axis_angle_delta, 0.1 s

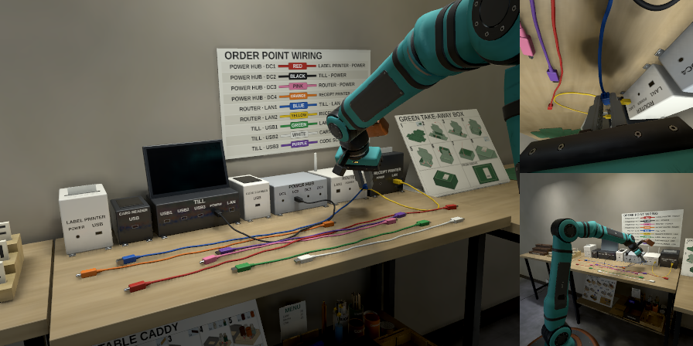R 819 -216 80, 34 -46 -82, 80 60 0, 14. Camera -97 413 330, 93 -32 -19, -34 -94 -5

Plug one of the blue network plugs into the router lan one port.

position: 0.2 0.4 0.0; rotation: 0.02 0.00 1.00 13.0; gripper: 0.0
